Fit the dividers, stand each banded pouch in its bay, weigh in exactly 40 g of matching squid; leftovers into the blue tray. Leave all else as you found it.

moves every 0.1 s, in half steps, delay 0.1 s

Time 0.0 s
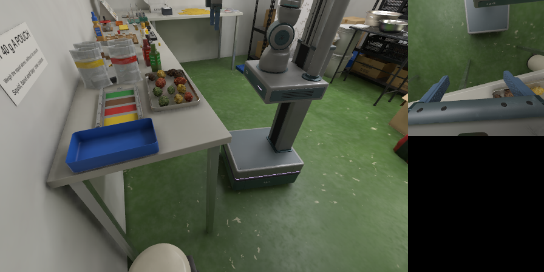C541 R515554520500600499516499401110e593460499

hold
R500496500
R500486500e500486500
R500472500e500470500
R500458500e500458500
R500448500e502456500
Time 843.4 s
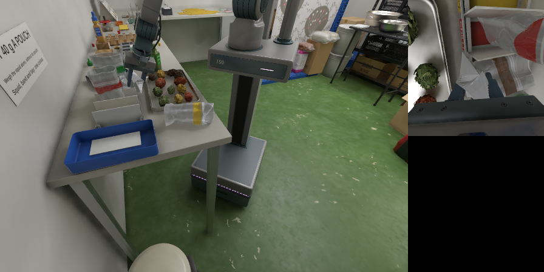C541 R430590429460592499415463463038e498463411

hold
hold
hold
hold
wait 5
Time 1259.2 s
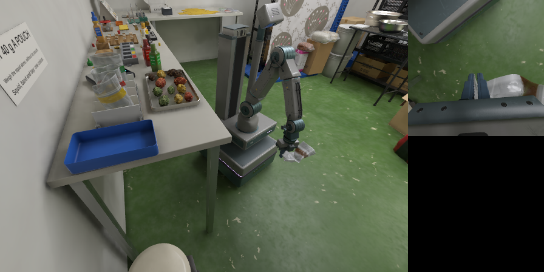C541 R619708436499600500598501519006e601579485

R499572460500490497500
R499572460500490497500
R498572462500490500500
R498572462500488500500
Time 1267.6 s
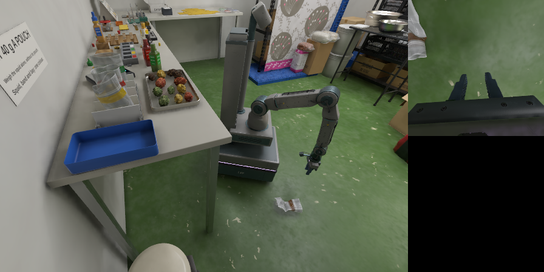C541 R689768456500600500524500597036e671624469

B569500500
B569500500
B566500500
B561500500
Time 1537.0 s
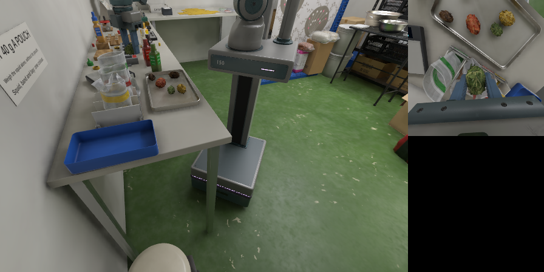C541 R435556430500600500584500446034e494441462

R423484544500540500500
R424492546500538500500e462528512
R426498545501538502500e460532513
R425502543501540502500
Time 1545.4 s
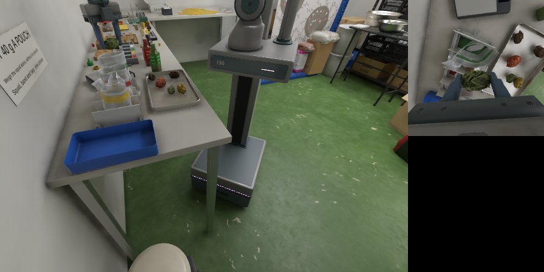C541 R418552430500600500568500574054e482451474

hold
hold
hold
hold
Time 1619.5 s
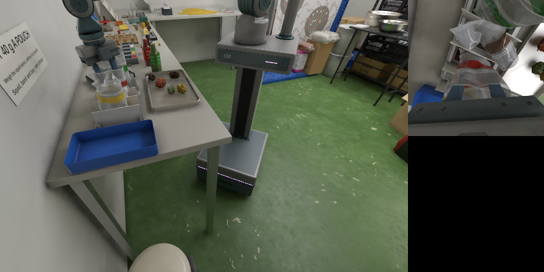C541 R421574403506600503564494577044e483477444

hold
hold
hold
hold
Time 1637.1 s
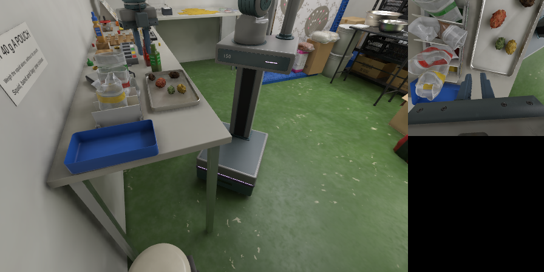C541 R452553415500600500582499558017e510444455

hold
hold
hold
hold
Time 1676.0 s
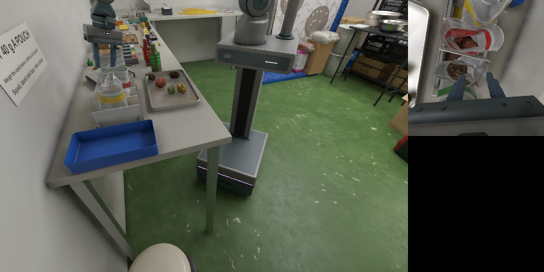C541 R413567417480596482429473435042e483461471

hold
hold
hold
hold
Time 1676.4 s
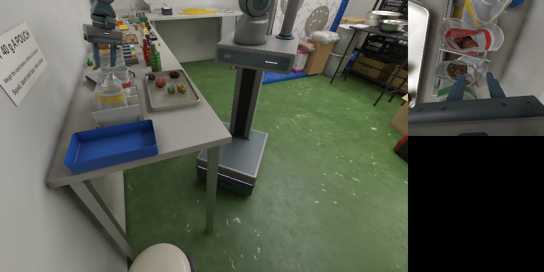C541 R413567417480596482429473435042e483461471

hold
hold
hold
hold
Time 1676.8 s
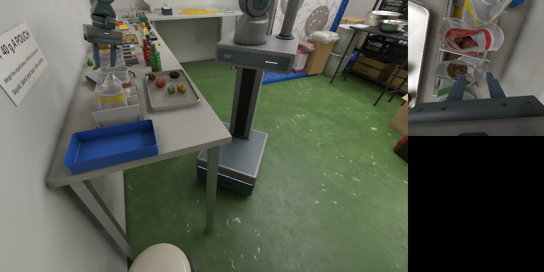C541 R413567417480596482429473435042e483461471

hold
hold
hold
hold
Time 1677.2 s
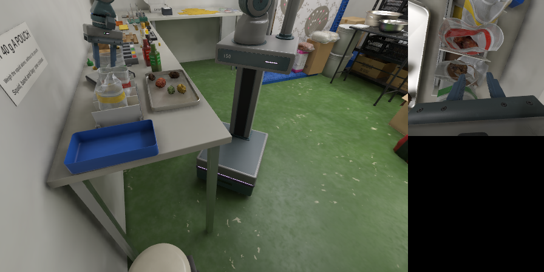C541 R413567417480596482429473435042e483461471

hold
hold
hold
hold
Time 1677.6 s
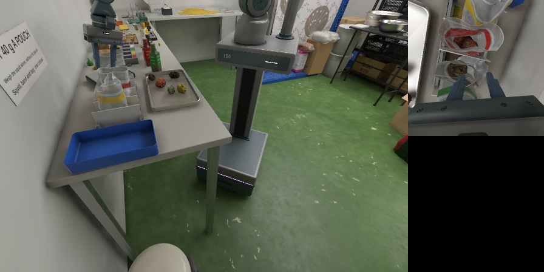C541 R413567417480596482429473435042e483461471

hold
hold
hold
hold
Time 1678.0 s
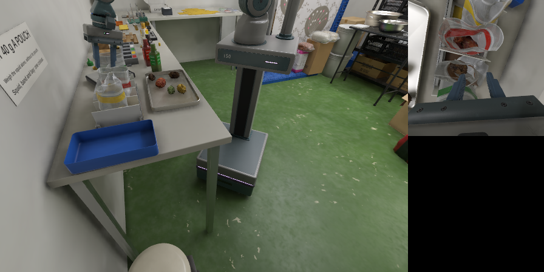C541 R413567417480596482429473435042e483461471

hold
hold
hold
hold
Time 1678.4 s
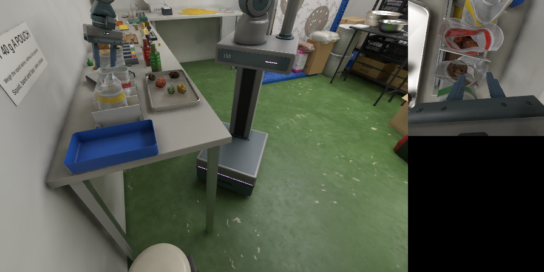C541 R413567417480596482429473435042e483461471

hold
hold
hold
hold
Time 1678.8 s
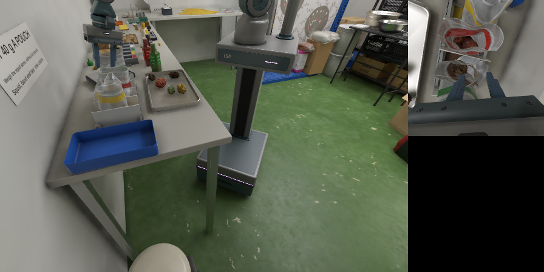C541 R413567417480596482429473435042e483461471

hold
hold
hold
hold
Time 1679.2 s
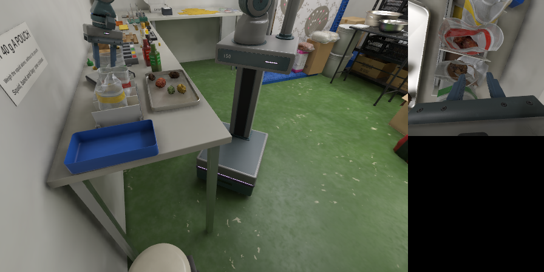C541 R413567417480596482429473435042e483461471

hold
hold
hold
hold
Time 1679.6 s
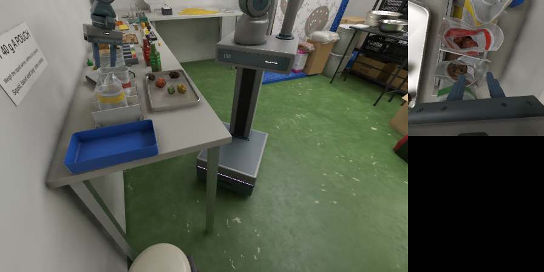C541 R413567417480596482429473435042e483461471

hold
hold
hold
hold
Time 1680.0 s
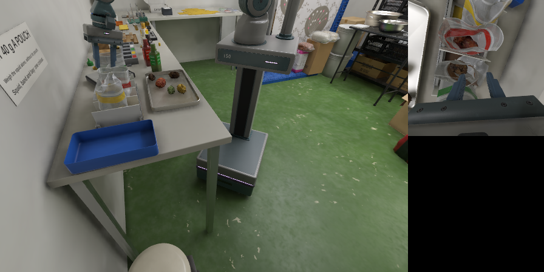C541 R413567417480596482429473435042e483461471

hold
hold
hold
hold
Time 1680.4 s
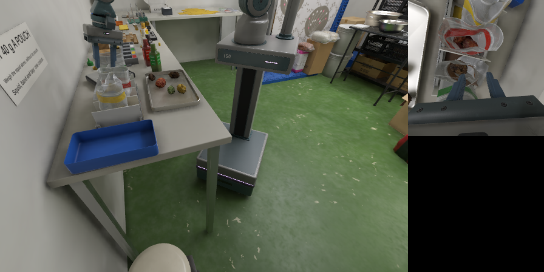C541 R413567417480596482429473435042e483461471

hold
hold
hold
hold
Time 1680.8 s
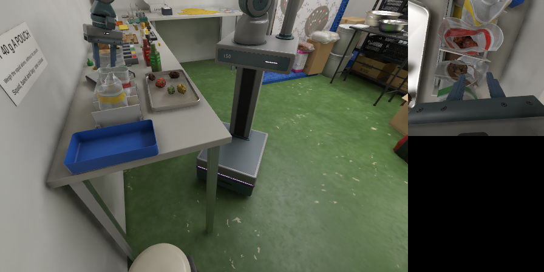C541 R413567417480596482429473435042e483461471

hold
hold
hold
hold
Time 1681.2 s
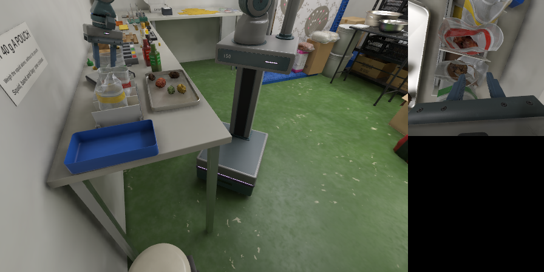C541 R413567417480596482429473435042e483461471

hold
hold
hold
hold
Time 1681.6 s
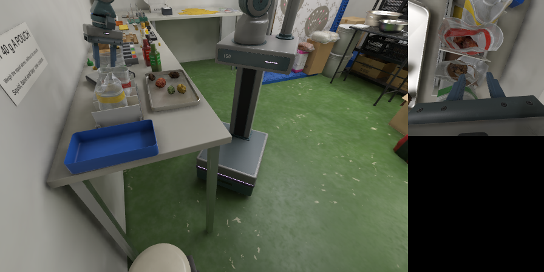C541 R413567417480596482429473435042e483461471

hold
hold
hold
hold
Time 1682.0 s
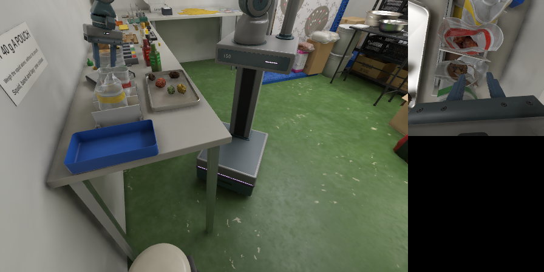C541 R413567417480596482429473435042e483461471

hold
hold
hold
hold
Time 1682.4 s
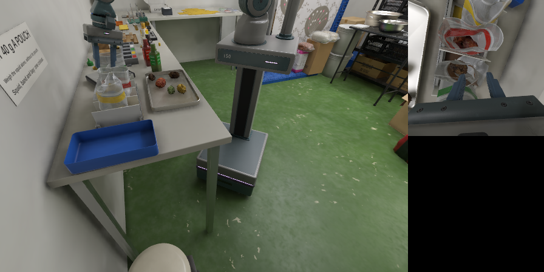C541 R413567417480596482429473435042e483461471

hold
hold
hold
hold
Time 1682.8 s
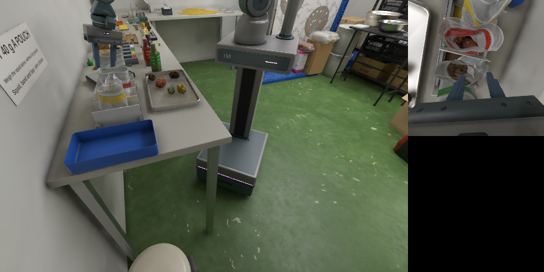C541 R413567417480596482429473435042e483461471

hold
hold
hold
hold
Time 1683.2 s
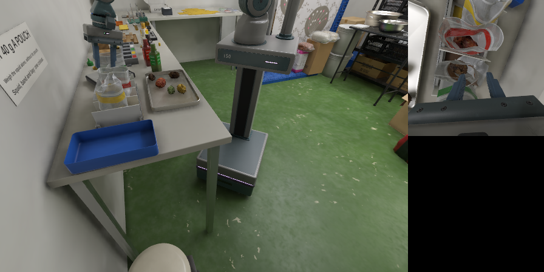C541 R413567417480596482429473435042e483461471

hold
hold
hold
hold
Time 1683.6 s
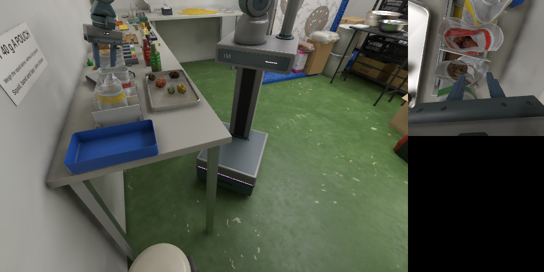C541 R413567417480596482429473435042e483461471

hold
hold
hold
hold
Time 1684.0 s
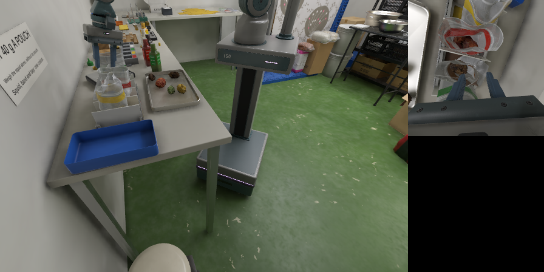C541 R413567417480596482429473435042e483461471

hold
hold
hold
hold
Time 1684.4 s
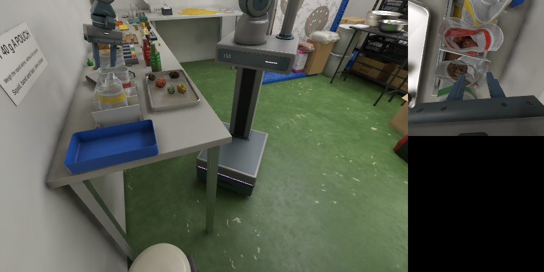C541 R413567417480596482429473435042e483461471

hold
hold
hold
hold
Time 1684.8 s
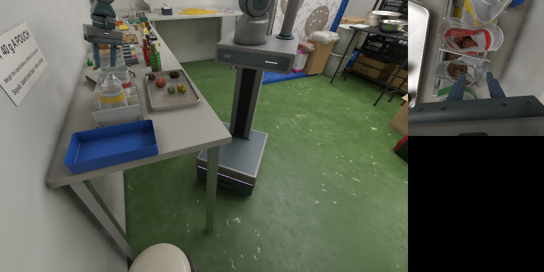C541 R413567417480596482429473435042e483461471

hold
hold
hold
hold
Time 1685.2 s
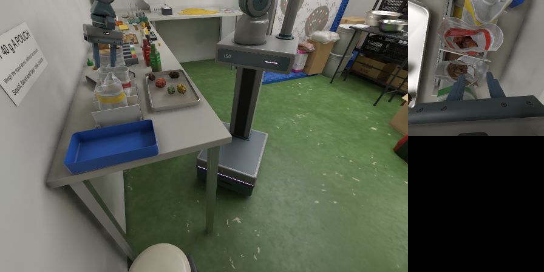C541 R413567417480596482429473435042e483461471

hold
hold
hold
hold
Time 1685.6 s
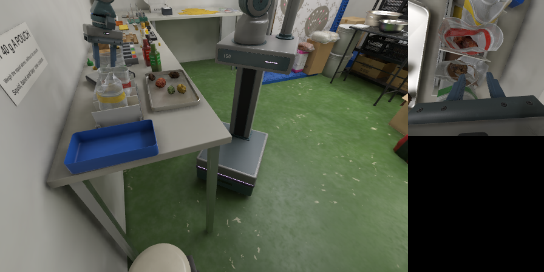C541 R413567417480596482429473435042e483461471

hold
hold
hold
hold
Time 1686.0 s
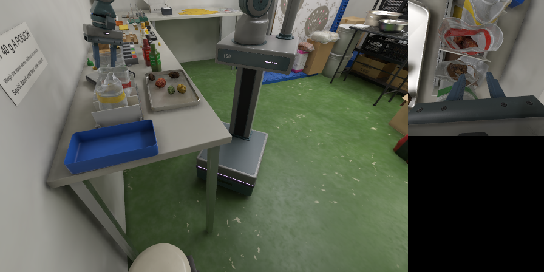C541 R413567417480596482429473435042e483461471

hold
hold
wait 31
R505478501504506510500
R512460504507512519500
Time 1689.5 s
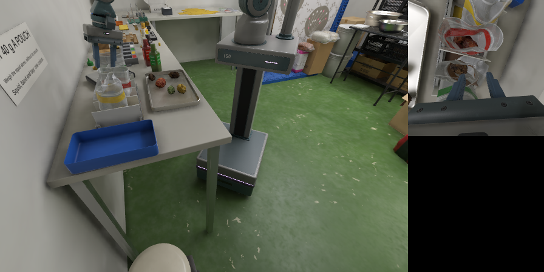C541 R413567417480596482429473435042e483461471

R529466508510518527500
R539492514510518527500
R546512514510518527500
R549520515508518525508
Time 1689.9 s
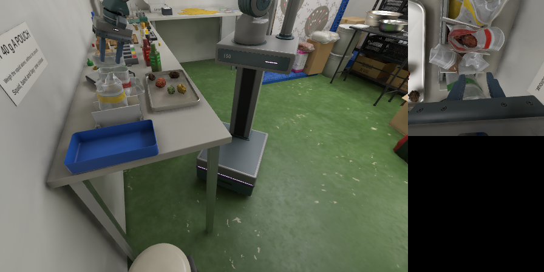C541 R418562419461592491427464442042e495452462

R551522514509516523500
R543518513508514521500
R527508509506510513500
hold
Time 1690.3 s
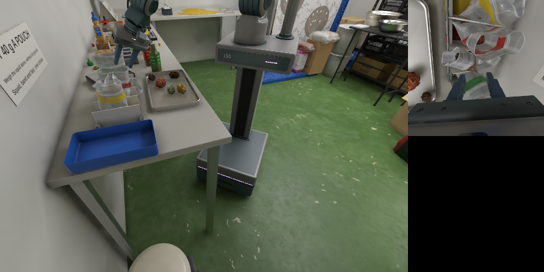C541 R428566422447585500428455448049e512450442

R498500504501502502500
hold
hold
hold
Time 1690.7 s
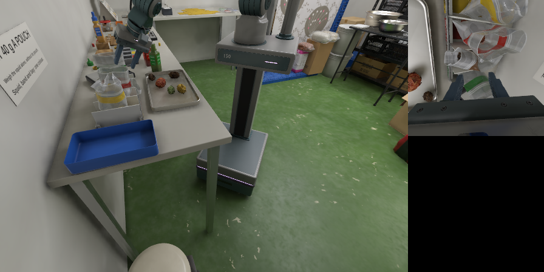C541 R428566423446584501427454448050e516451438

hold
hold
hold
hold
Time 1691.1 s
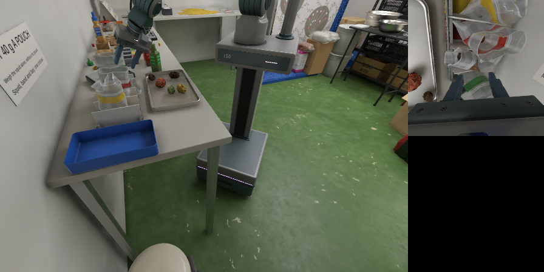C541 R428566422446584501427454448050e516451438

hold
hold
hold
hold
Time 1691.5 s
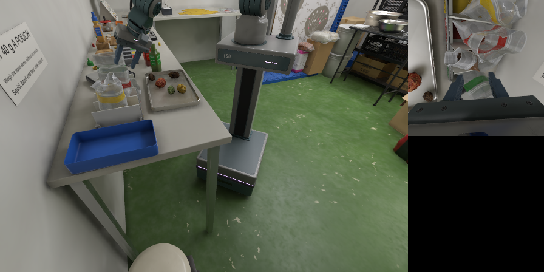C541 R428566422446584501427454448050e516451438

hold
hold
hold
hold
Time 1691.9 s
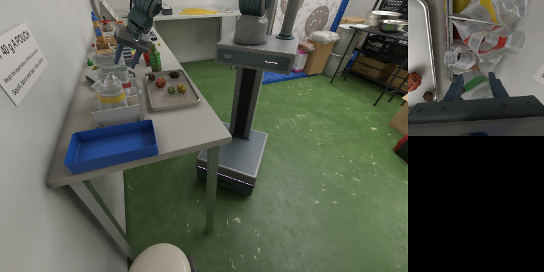C541 R428566422446584501427454448050e516451438

hold
hold
hold
hold
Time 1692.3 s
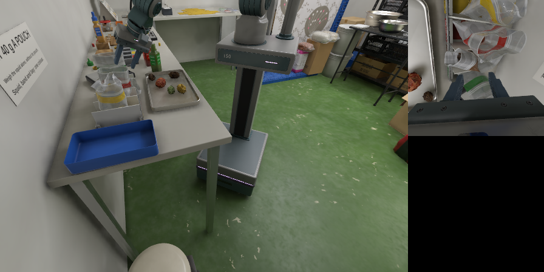C541 R428566422446584501427454448050e516451438

hold
hold
hold
hold
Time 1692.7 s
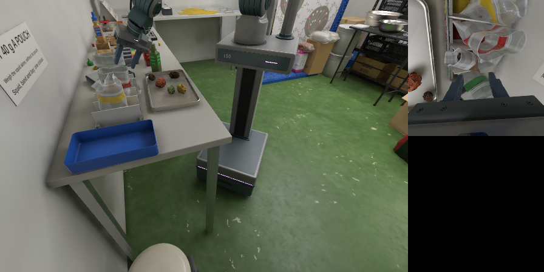C541 R428566422446584501427454448050e516451438

hold
hold
hold
hold
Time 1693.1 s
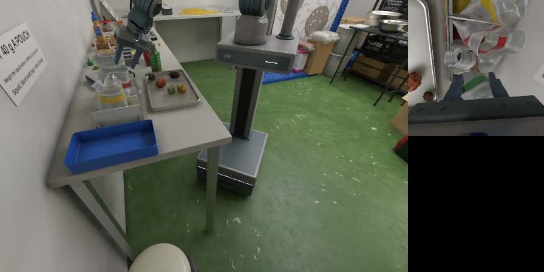C541 R428566422446584501427454448050e516451438

hold
hold
hold
hold
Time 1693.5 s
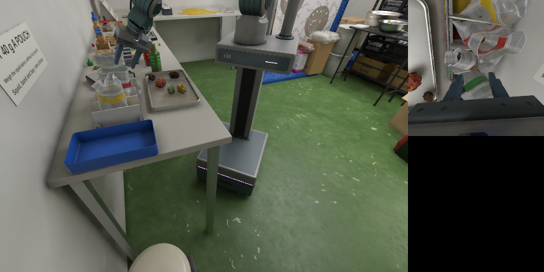C541 R428566422446584501427454448050e516451438

hold
hold
hold
hold
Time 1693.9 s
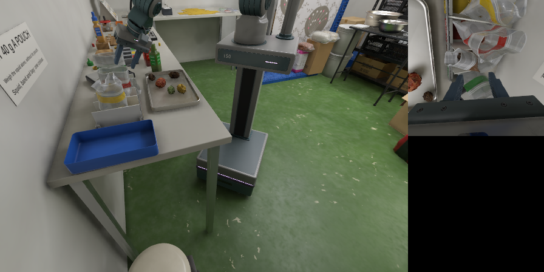C541 R428566422446584501427454448050e516451438

hold
hold
hold
hold
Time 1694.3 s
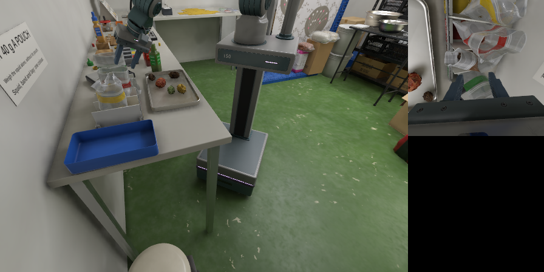C541 R428566422446584501427454448050e516451438

hold
hold
hold
hold
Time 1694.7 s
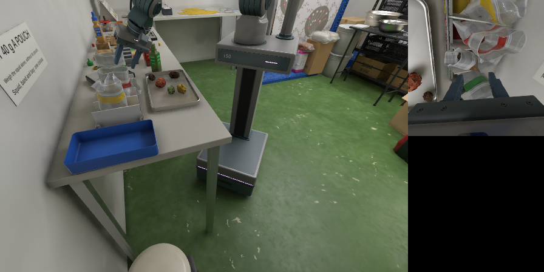C541 R428566422446584501427454448050e516451438

hold
hold
hold
hold
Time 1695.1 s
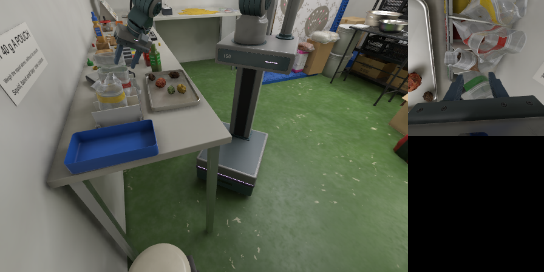C541 R428566422446584501427454448050e516451438

hold
hold
hold
hold
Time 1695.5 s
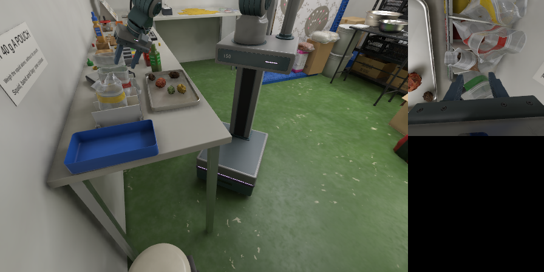C541 R428566422446584501427454448050e516451438

hold
hold
hold
hold
